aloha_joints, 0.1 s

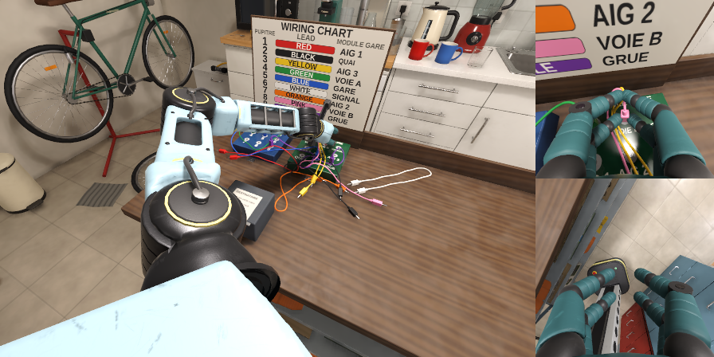R joints 116 72 -100 119 -76 99 -29, 393 -288 195, 0 0 -100, -23 -97 0, 25, tips 19 -20 131, 19 20 131, -19 20 131, -19 -20 131. L joints 72 87 -92 85 -138 29 -28, 548 634 71, 70 40 -59, 49 -87 0, 0, tips 18 2 131, 19 -8 131, -19 -10 131, -19 11 131. Torso joints 676. Base. Head 66 44. Camera 81 72 532, 29 67 -69, 92 -40 0
[1.255, 1.517, -1.597, 1.476, -2.412, 0.508, -0.488, 0.00, 0.018, 0.002, 0.131, 0.019, -0.008, 0.131, -0.019, -0.010, 0.131, -0.019, 0.011, 0.131, 2.024, 1.253, -1.739, 2.074, -1.320, 1.732, -0.510, 0.22, 0.019, -0.020, 0.131, 0.019, 0.020, 0.131, -0.019, 0.020, 0.131, -0.019, -0.020, 0.131, 0.676, 0.000, 0.000, 0.000, 1.156, 0.760]

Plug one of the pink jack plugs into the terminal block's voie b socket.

[1.259, 1.524, -1.594, 1.486, -2.394, 0.519, -0.506, 0.00, 0.019, -0.004, 0.126, 0.019, 0.008, 0.122, -0.019, 0.007, 0.122, -0.019, -0.006, 0.122, 2.025, 1.245, -1.738, 2.069, -1.317, 1.733, -0.508, 0.22, 0.019, -0.021, 0.131, 0.019, 0.021, 0.130, -0.019, 0.021, 0.131, -0.019, -0.021, 0.131, 0.675, 0.000, 0.000, 0.000, 1.154, 0.760]
